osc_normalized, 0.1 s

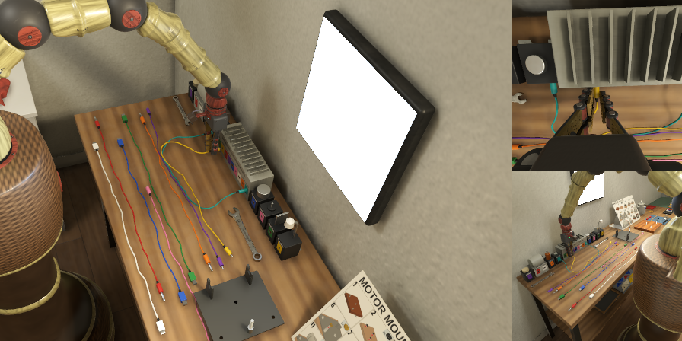R 716 61 53, 0 0 -100, 2 -100 0, 10. Base. Camera 199 -1050 1290, 37 57 -73, 90 -42 12

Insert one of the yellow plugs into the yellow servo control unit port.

[0.025, 0.004, 0.004, 0.000, 0.000, 0.000, 1.00, 0.000, 0.000, 0.000]
